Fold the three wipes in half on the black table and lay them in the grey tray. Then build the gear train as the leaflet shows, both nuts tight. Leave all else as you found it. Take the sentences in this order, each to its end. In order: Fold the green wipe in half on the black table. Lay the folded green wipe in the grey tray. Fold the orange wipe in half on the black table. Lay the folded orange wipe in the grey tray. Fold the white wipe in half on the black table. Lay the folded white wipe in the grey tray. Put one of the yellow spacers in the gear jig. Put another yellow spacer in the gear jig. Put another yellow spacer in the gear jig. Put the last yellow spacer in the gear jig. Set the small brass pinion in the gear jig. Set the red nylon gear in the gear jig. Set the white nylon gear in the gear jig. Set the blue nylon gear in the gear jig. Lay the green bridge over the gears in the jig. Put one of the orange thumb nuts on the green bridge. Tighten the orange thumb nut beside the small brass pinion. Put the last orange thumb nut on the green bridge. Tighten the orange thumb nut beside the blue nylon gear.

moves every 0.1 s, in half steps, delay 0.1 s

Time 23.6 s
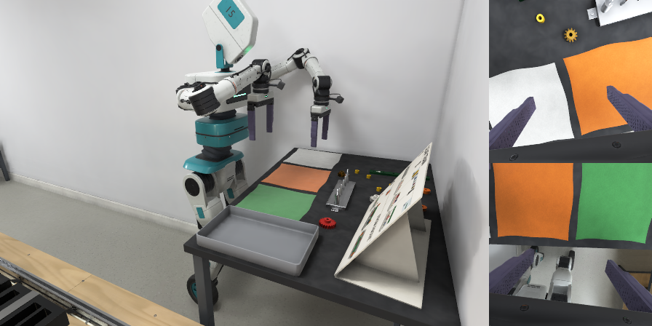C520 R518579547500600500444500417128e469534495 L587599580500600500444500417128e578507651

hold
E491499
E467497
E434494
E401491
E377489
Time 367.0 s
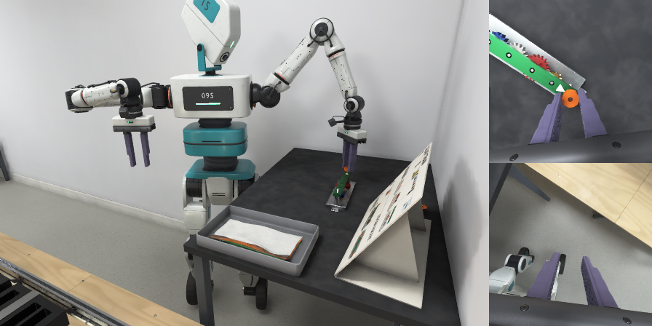C520 R407589498499600500400499509040e345536537 L607615534500600500474500597028e578482559

L497500500501612502500
L497500500501610502500
L498500501500610500500
L498500501500610500500
L498500501500610500500
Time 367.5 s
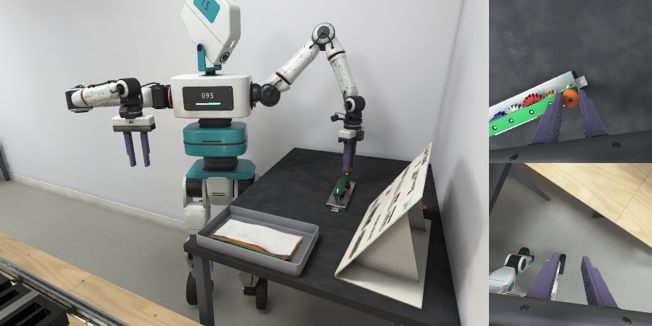C520 R407589498499600500400499509040e345536537 L607615534500600500577500564028e583486571

L498500501500610500500
L498500501500610500500
L498500501500608500500
L498500501500608500500
L500500500500608500500
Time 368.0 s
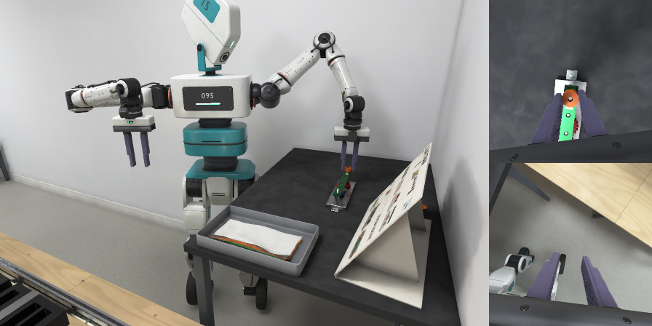C520 R407589498499600500400499509040e345536537 L606615534500600500594500467028e587493583

L500500500500608500500
L500500500500610500500
L500500500500610500500
L500500500500608500500
L500500500500608500500
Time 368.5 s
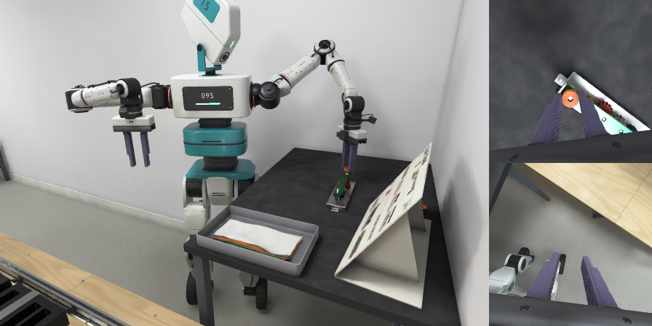C520 R407589498499600500400499509040e345536537 L606615534500600500530500405028e589500590

L500500500500610500500
L500500500500610500500
L500500500500604500500
L500500500500586500500
L500500500500562500500e504516512
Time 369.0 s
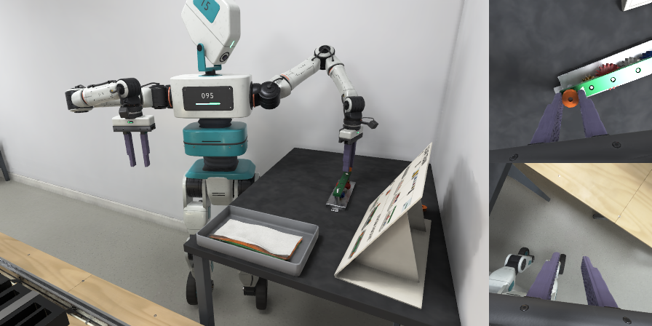C520 R407589498499600500400499509040e345536537 L606615534500600500427500431028e591506595

L500500500500532500500
L499500498500510500500
hold
hold
L500500500500500500514
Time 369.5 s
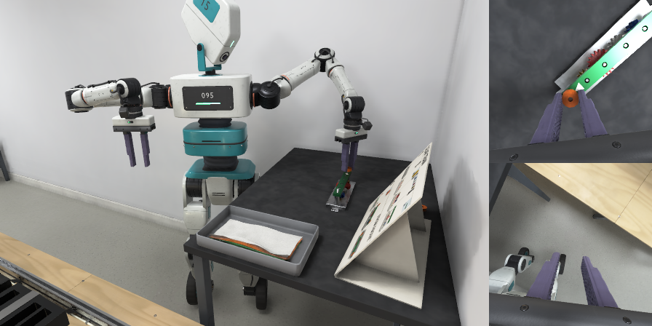C520 R407589498499600500400499509040e345536537 L606615534500600500411500455028e591508596

hold
hold
hold
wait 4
L500500500500478500500
L500500500500450500500
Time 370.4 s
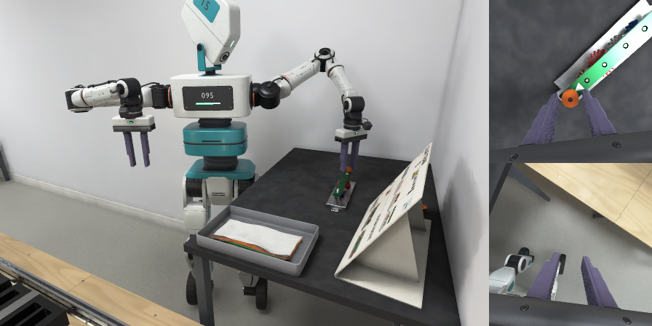C520 R407589498499600500400499509040e345536537 L606615534500600500411500455042e591508596

L500500500500422500500
L500500500500402500500
L500500500500394500500
L500498500500392500500
L500498500500392500500
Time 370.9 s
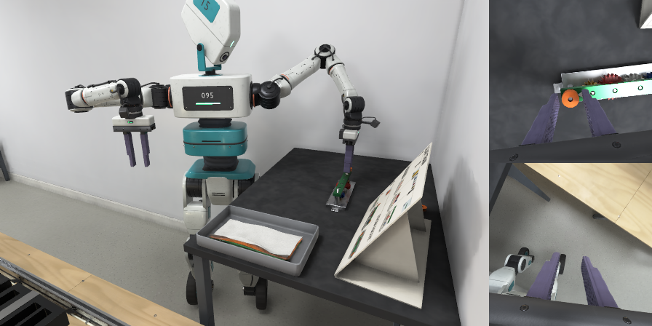C520 R407589498499600500400499509040e345536537 L606615534500600500465500406042e591504593

L500500500500392500500e494482485
L499500498499390498500
L499500498500390500500
L500500500500392500500
L502500499500392500500
